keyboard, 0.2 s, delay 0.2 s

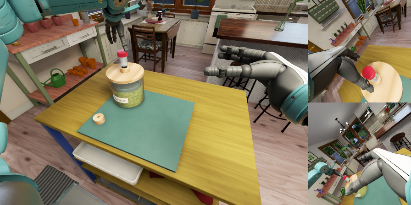R 133 124 264, -83 7 55, 55 3 83, 96, tips 15 -12 123, 21 106 124, 4 106 125. L -149 208 596, 6 99 12, 61 6 -79, 96, tips 15 10 124, 22 -104 125, 4 -104 126. Camera 531, 0 68 74, 100 0 0

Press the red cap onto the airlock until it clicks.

L> a32 r7 s25 i5 l4
